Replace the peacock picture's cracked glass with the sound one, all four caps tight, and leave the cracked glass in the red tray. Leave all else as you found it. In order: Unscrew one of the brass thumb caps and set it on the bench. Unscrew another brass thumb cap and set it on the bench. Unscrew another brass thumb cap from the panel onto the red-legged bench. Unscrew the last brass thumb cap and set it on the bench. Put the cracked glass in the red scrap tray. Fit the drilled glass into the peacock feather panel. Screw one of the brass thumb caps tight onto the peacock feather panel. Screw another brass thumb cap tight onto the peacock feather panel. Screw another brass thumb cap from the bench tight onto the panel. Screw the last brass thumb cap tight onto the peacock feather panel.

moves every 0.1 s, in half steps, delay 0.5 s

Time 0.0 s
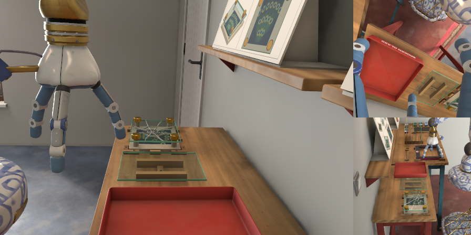C517 R464543355501600500489500599142t500418647i571541647m429541647e390446357

hold
B500502500
B500509500
B501518500
B501527500
B501535499
B501541499
B501546499
B502550500
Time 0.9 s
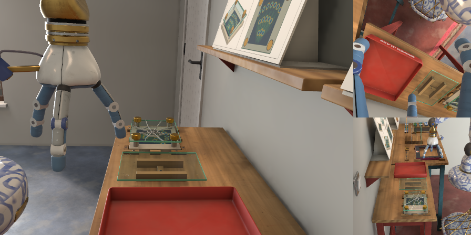C517 R463543357501600500489500599142t500418647i571541647m429541647e389446358

B502552500
B502551499
B501549499
B501545499
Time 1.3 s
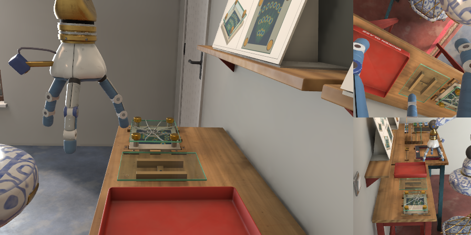C517 R462543373501600500489500599142t500418647i571541647m429541647e388446372

B501540500
B501534500
B501526500
B501517499
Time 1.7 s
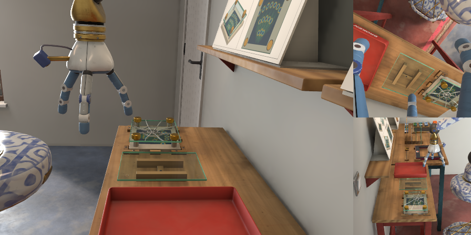C517 R461543394501600500489500599142t500418647i571541647m429541647e387446394

B500508500
hold
hold
hold
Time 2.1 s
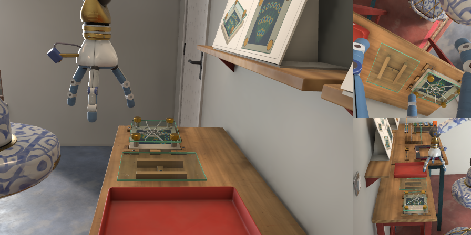C517 R459543411501600499490501599142t500418647i571541647m429541647e385446411

hold
hold
R507502514500544500500t500502500i499499500m501499500
R516504528500588500500t500507500i494497500m506497500
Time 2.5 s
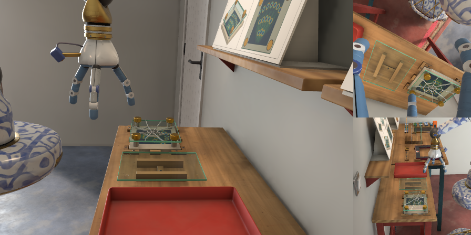C517 R459543413501600500490500599142t500418647i571541647m429541647e385446416

R520506534500606500500t500512500i490494500m510494500
R518506534500608500500t500511500i490495500m510495500
R518506534500610500500t500509500i491495500m509495500
R518504534502608499500t500506500i491495500m509495500
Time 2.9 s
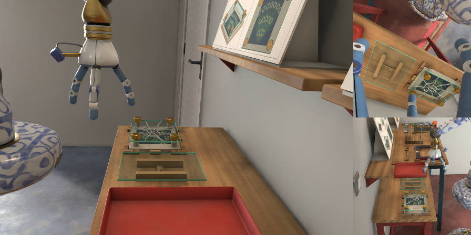C517 R459543413501600500490500599142t500418647i571541647m429541647e385446416

R519504533502608499500t500505500i491494500m509494500
R518506534500608500500t500505500i491494500m509495500
R519506533500608500500t500506500i491495500m509495500
R518506534502608499500t500507500i490495500m510495500
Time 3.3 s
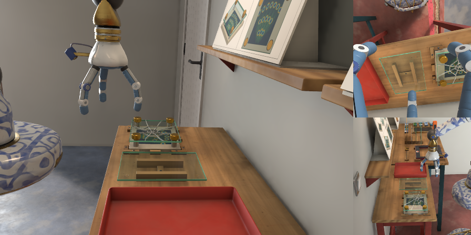C517 R463545420501600499557500582125t500429647i561535647m439535647e389447416

R518506534502610499500t500508500i490495500m510494500
R519510533500610500500t500508500i490494500m510494500
R519512533500608500500t500508500i490494500m510494500
R518516531500608500500t500508500i489494500m511494500
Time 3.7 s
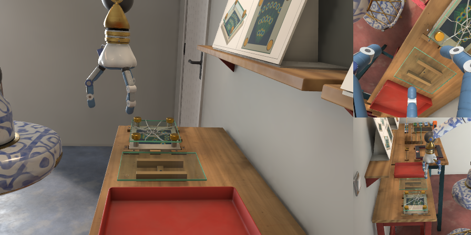C517 R467546428500600499600500507102t500438647i550528647m450529647e394447417

R516518528500608500500t500509500i489494500m511494500
R515522526500608500500t500512499i490494499m511494499
R511526524499608498500t500512499i495497499m505497499
R511530519499608498500t500512500i496497500m504497500
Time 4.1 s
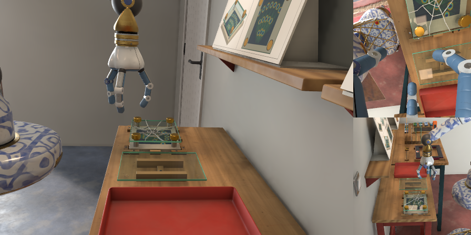C517 R471548435500600500575500433078t500447647i538522647m462522647e400448419

R507534514500610500500t500512500
R507536510502610499500t500508498i488493496m513493496
R502538506499608498500t500501500i499499500m501500500
R501534502499600498500t500504499i495497498m504498498
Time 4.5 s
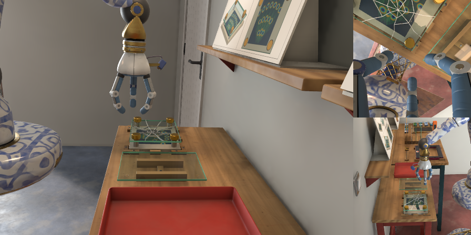C517 R475552441500600500505500400052t500459647i526516647m474515647e406450421

R500522500500564500500t500501501i505503502m495503502
R499508498500524500500
R500500500500504500500
hold
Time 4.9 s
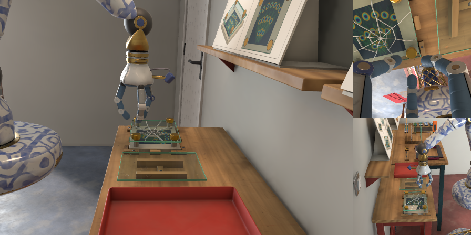C517 R476560444500600501432500427032t500472646i520511645m481511645e411451425

R500502500
R499522498
R498540501
R500542500
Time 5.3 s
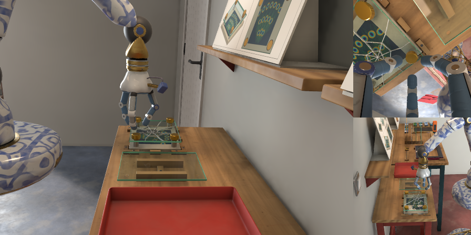C517 R476564444500600500409500458035t500473646i522512646m479513646e413452427

R500532500
R500516500499500498500
R498506501
hold
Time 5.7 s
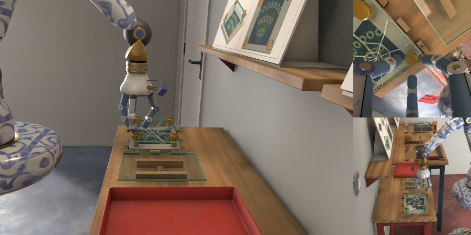C517 R476567444500600500409500458038t500473646i523513647m477513647e414453427

Rm499500500
Rt500502500i497498500m503498500
Rt500504500i495497500m505497500
Rt500504500
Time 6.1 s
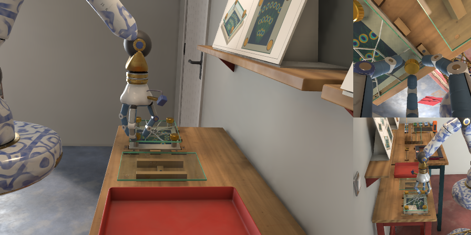C517 R476572445500600500409500458038t500473646i523513647m477513647e418455429

R502500499500498500500t500504501i495497500m505497500
Rt500504501i495497500m505497500
Rt500505500i495497500m505497500
R500500500500498500500t500506500i499500500m503498500
Ri500500499m501500499
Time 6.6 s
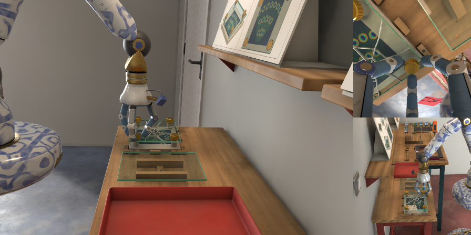C517 R476572445501600500409500458033t500475646i521512647m479512647e418455429

R500502500500496500500t500507497i490494495m509495495
R500502500500486500500t500512493i483490491m517490490
R499502498500470500500t500516491i478487487m522486486
R500500500500452500500i480488488
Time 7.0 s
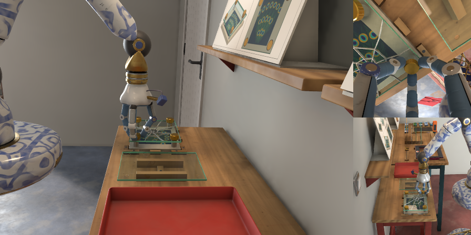C517 R476572444501600500410500457023t500480647i517510648m484509647e418455429

R500500500500438500500i482488489m523489487
R498500501501422502500m523490487
R498500501501410502500m522490488
R500500500500396500500
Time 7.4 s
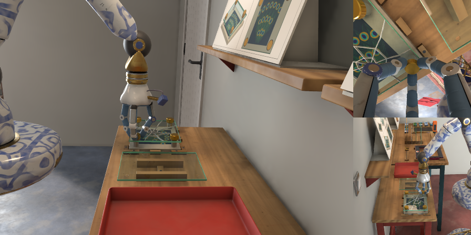C517 R476572444501600500412500452019t500482647i515509646m484509647e418455429

R500500500502386499500
R500500500502382499500
R500500500500382500500e508502476
R498500501500382500500i480489488m521488487
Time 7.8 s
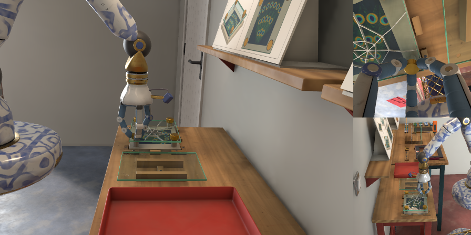C517 R476572444500600500441500419018t500482646i514509646m485508646e419455427

R498500501501382502500
R498500501501382502500
R500500500501382502500
R500500500502382499500
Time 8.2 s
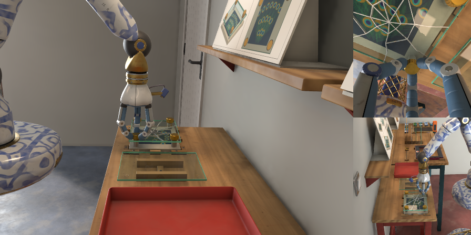C517 R477572444501600500517500401018t500482646i515508646m485509646e420455424

R498500501502382499500
R498498501500382500500
R500500500500382500500e512506471
R500500500500384500500
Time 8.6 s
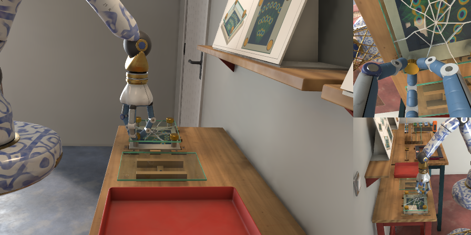C517 R476572445500600500586500449018t500483646i514509646m485509646e421455419

R500498500500384500500
R500498500500382500500
R500500500500380500500
R500500500500382500500
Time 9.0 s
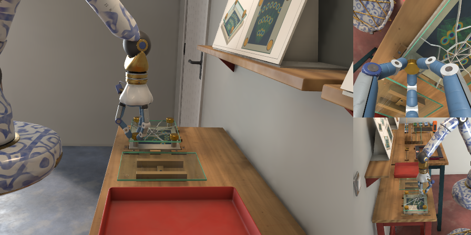C517 R476572445501600500595499533018t500483646i514509646m485508646e423456415

R500498500500384500500e515514461
R500498500502382499500
R500498500502382499500
R500498500500382500500
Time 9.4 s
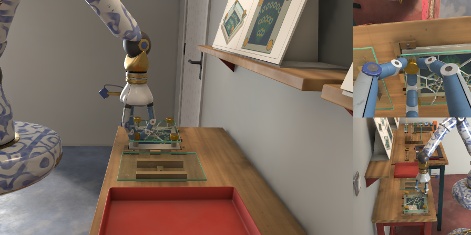C517 R476572445501600500537500593018t500482646i514509646m485508646e425457409

R500498500500382500500
R500498500500382500500
R498498501502382499500
R498498501502382499500
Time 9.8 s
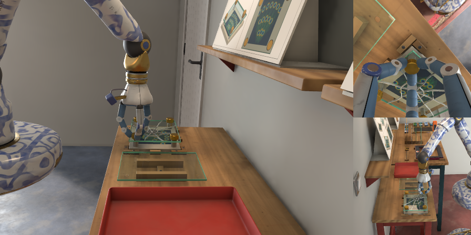C517 R476572445501600501454500589018t500482646i515509646m485508646e428460401

R500498500502382499500
R501498502500382500500e525544455
R501498502500392500500
R500498500502430499500
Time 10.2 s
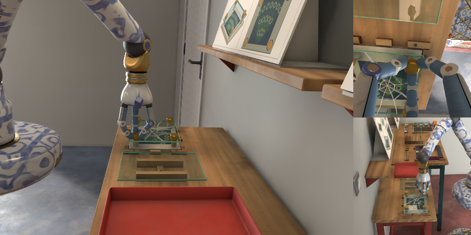C517 R476572445500600500405500532018t500482646i514509646m485508646e432465393

R498498501502474499500t499515492m520488488
hold
R498498501500500500500
Rt499512494i485492491m516490491
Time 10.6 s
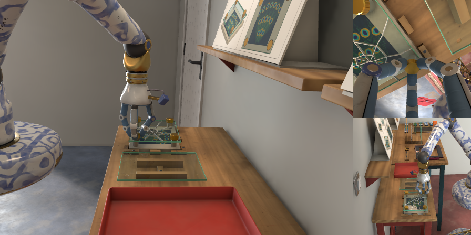C517 R476572445500600500420500440018t500483646i514509646m485508646e436473384

Rt500504499i495497498m506497498
R500498500500502500500t500499500i501500500m500501500
Rt500499500i501500500m499501500
R499500498500506500500t500498499i501501499m498501499
R499500498500528500500t500498499i501501499m498501499
R500500500500556500500t500495500i505503500m495503500
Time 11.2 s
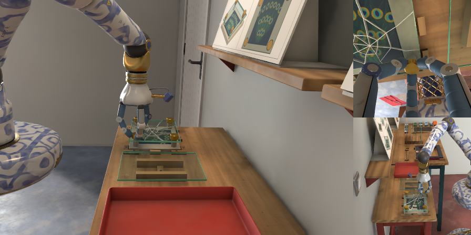C517 R476572445500600501442501418019t500482646i515509646m485508646e438476381

R500500500498584501500t500495500
R500500500498606501500
R500498500500618500500m498501500
R500498500500620500500
